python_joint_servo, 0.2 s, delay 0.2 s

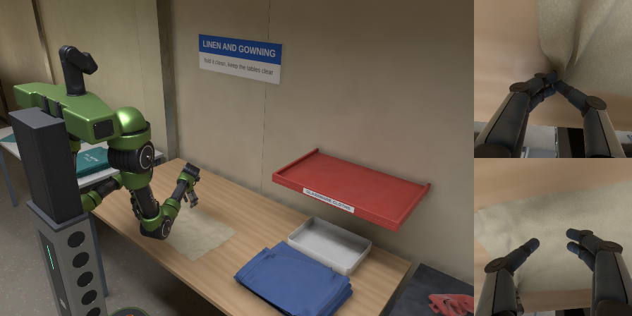R joints -23 10 101 31 -82 119, 525 20 98, 16 0 -99, -9 -100 -1, 41, tips 0 -30 145, 12 28 146, -12 29 147. L joints 10 -21 119 41 -100 87, 335 193 23, 4 0 -100, 2 -100 0, 0, tips 0 9 144, 12 -1 147, -12 -2 145. Torso joints 636. Base. Camera -503 -1209 1107, 68 60 -43, 66 -75 1
right.servo_j([-0.404, 0.171, 1.756, 0.544, -1.434, 2.072])
right.gripper.move(0.041)
right.move_thumb(0.000, -0.030, 0.145)
right.move_index(0.012, 0.028, 0.146)
right.move_middle(-0.012, 0.029, 0.147)
left.servo_j([0.172, -0.358, 2.077, 0.710, -1.753, 1.524])
left.gripper.move(0.000)
left.move_thumb(0.000, 0.009, 0.144)
left.move_index(0.012, -0.001, 0.147)
left.move_middle(-0.012, -0.002, 0.145)
torso.move(0.636)
base.move(0.000, 0.000, 0.000)

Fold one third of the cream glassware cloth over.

right.servo_j([-0.526, 0.350, 1.482, 0.501, -1.297, 2.166])
right.move_thumb(0.000, -0.031, 0.146)
left.move_thumb(0.000, -0.017, 0.129)
left.move_index(0.012, 0.021, 0.133)
left.move_middle(-0.012, 0.017, 0.135)
